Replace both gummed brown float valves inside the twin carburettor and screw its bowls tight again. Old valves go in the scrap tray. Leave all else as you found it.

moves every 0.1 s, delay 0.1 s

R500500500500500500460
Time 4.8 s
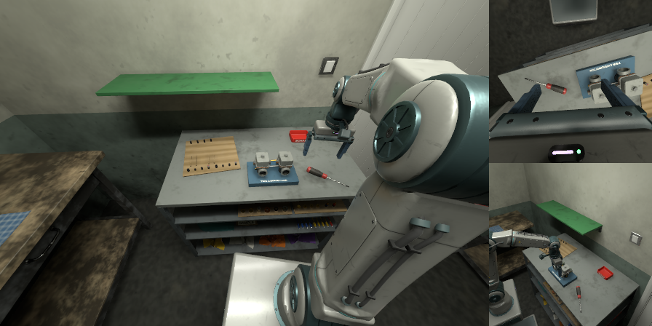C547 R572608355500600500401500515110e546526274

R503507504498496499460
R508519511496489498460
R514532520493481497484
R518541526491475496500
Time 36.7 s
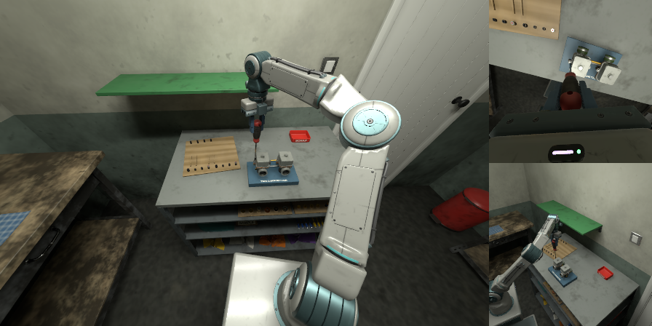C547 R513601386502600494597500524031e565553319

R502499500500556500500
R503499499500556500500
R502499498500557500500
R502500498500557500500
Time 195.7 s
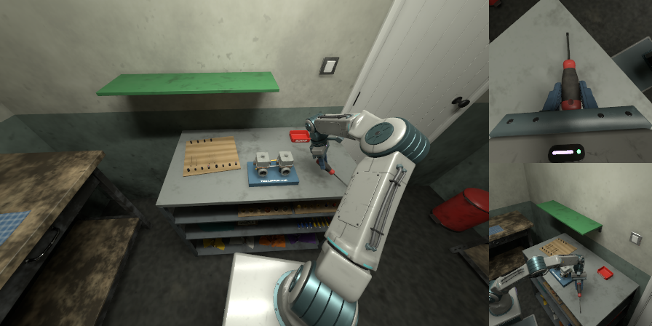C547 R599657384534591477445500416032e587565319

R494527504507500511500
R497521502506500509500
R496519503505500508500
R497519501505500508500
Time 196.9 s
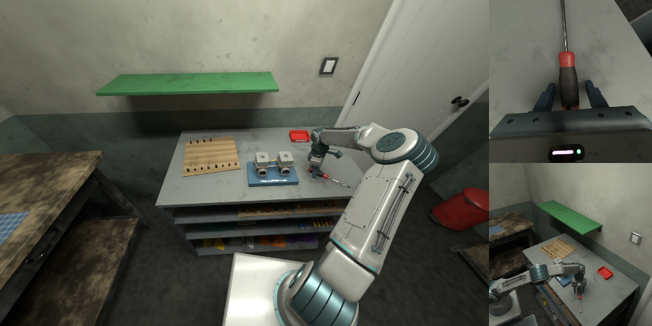C547 R596671386518598488445499416055e594570317

R500488500
R500479500e500491493
R500478500
R500482499500499500500
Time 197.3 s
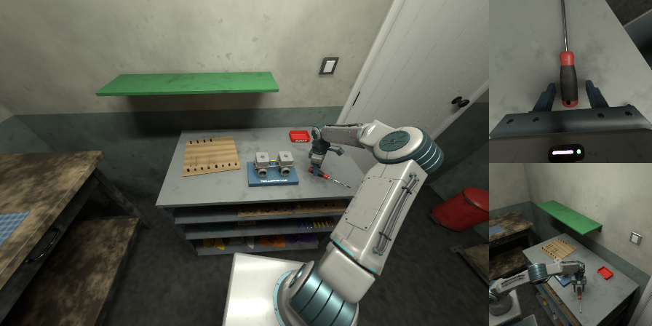C547 R596665386518598488445499416055e594567315

R495480500500497501500
R487475500501494502463
R473470500501487504500
R460466500502480507500
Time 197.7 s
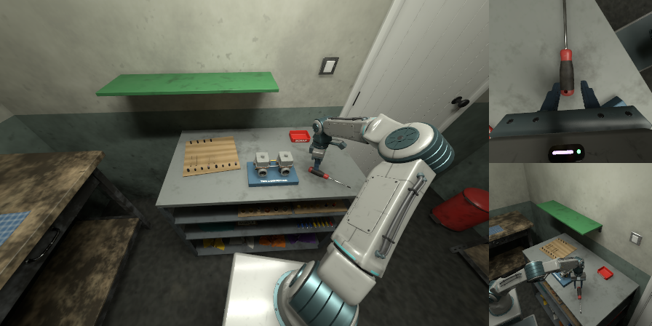C547 R592656386516598490451499413021e593563312

R454464500502478508500e496485487
R453464500502477508500
R453464500502477508500
R456468500502478508500
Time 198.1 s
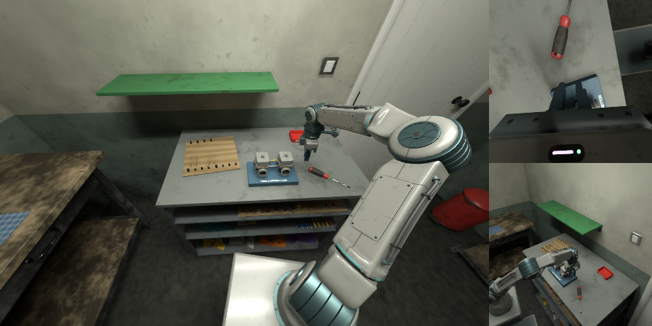C547 R570639386506600498486498401018e589555306

R468486500501484506500
R481505500500490504500
R491509501
hold
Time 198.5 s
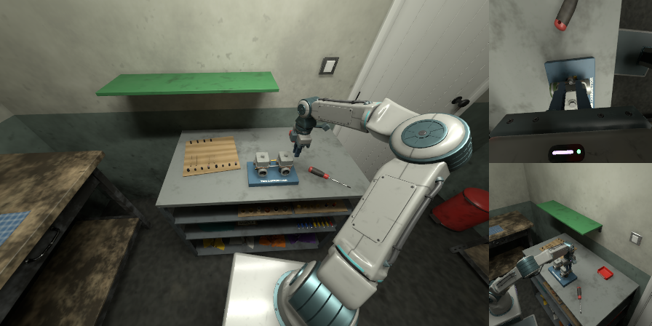C547 R560637386500600499504499400018e589555306

hold
hold
hold
hold
R500505499
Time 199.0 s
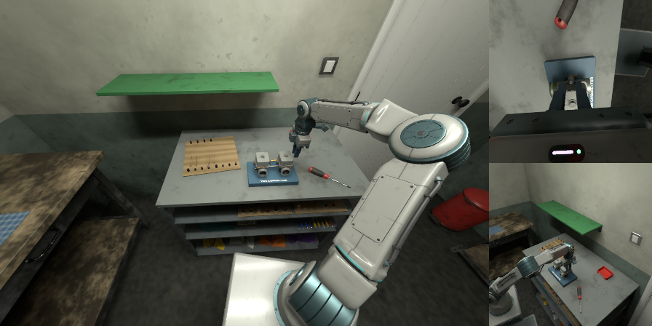C547 R561637387500600499503499400018e589555307

R500510499
R500514500500499500500
R500514500
R500512500
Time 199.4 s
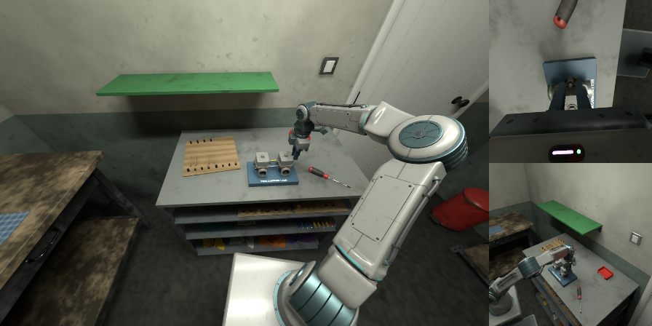C547 R561642386500600499504499400018e590556308

R500509500e504505503
R500505500e503504502
Re501501500
hold
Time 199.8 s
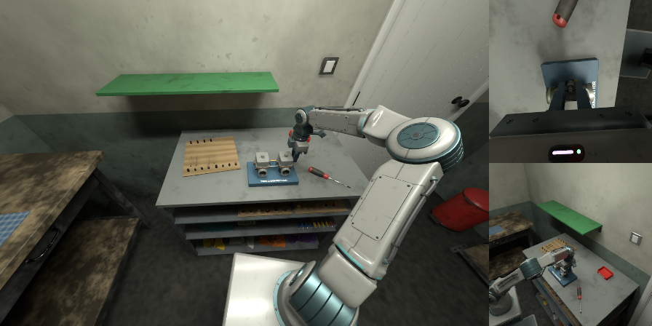C547 R560645386500600499504499400018e590558309

R500499500500500500482
R500500500
hold
hold
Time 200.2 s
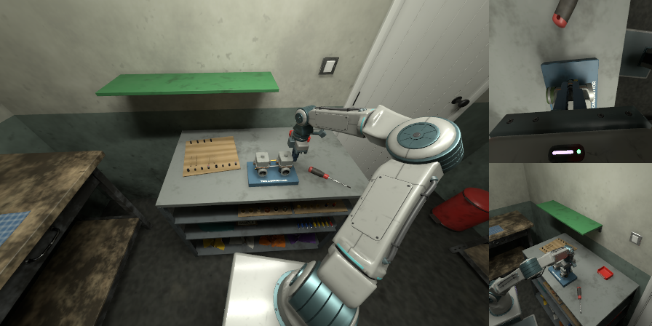C547 R560645386500600499504499400007e590558309

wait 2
R500496500
R500492500
R500487500
R500483500
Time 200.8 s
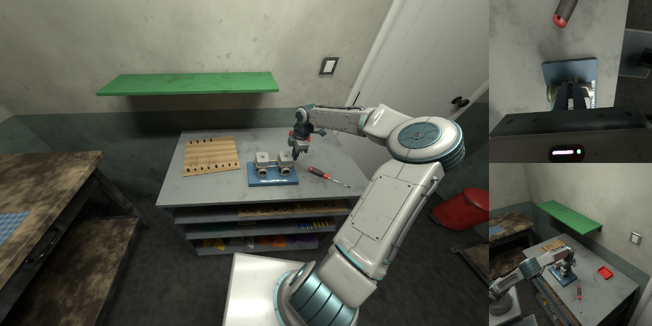C547 R560642386500600499504499400007e590557308

R498474500
R494466501500502500500
R480462504500511500500e483488499
R463465506500521500500e474488506
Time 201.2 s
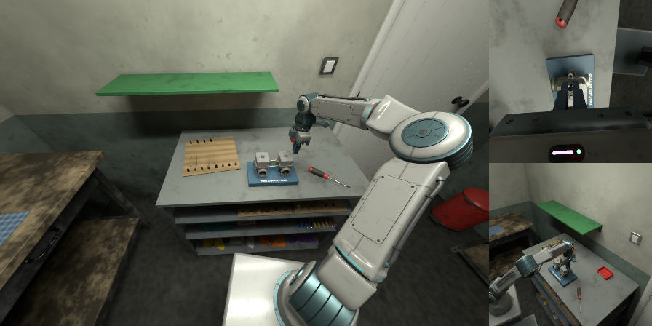C547 R559630387500600499501499400007e587553306

R448478509500529500500e466491513
R439491510500535500500e462495519
R436499511500537500500e460500522
R435500512500537500500e459502522
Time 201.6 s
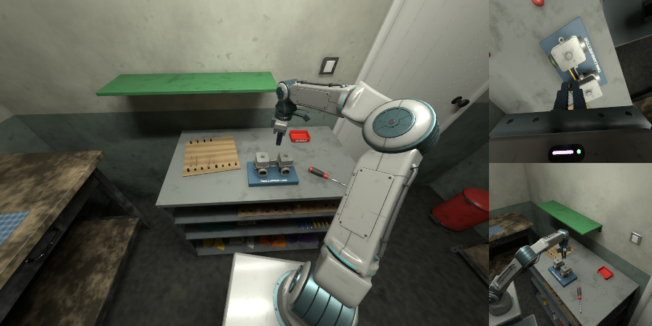C547 R536622391500600499457499410007e574549311

R435500511500536500500e457505522
R435500511500536500500e456508521
R436500511500537500500e455511520
R437501511501537500500e454514519
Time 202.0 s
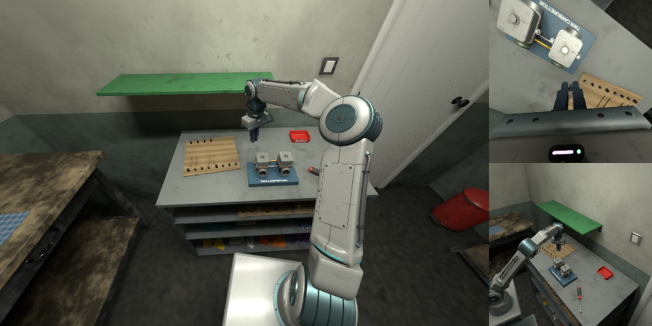C547 R505622397500600499413500450007e551553323

R440508510501538500500
R446518509501536500500
R461537507500523500500
R478553504500509500500
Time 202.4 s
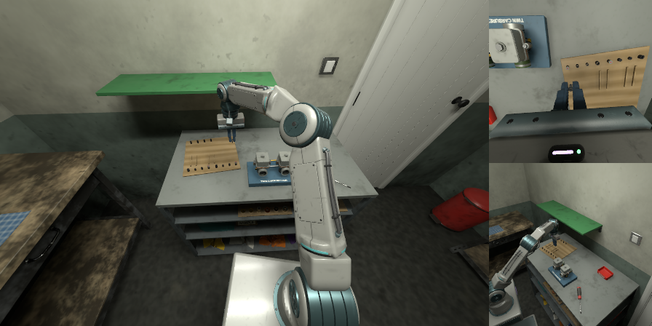C547 R484628400501600499400501493007e537559328

R492562502
R498562501e502521514
R500553500
R501540500
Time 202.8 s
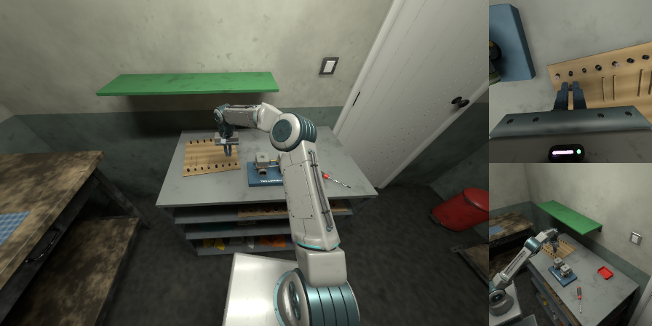C547 R480656401501600499400501496007e533570336

R500521499
R500507499
hold
hold
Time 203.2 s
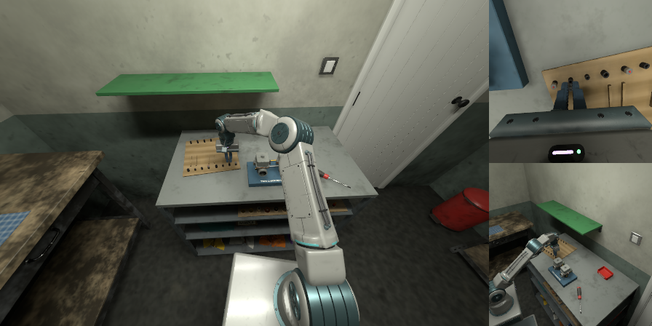C547 R480662401501600499400501496007e532572337

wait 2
R500501499
R500504498
R500507499
R500508500
